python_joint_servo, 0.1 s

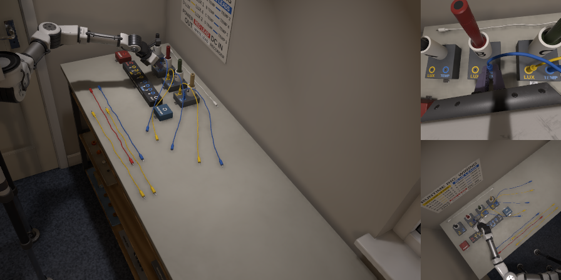R joints -59 92 102 77 -69 -45 -42, 946 250 917, 63 13 -76, 21 -98 0, 10. Torso joints 666. Base. Camera 228 -1294 2047, 42 59 -69, 86 -49 10
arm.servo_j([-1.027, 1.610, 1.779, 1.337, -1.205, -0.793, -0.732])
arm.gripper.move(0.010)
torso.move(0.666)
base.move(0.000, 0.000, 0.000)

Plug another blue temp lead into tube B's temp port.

arm.servo_j([-1.025, 1.604, 1.782, 1.333, -1.199, -0.789, -0.733])
arm.gripper.move(0.000)
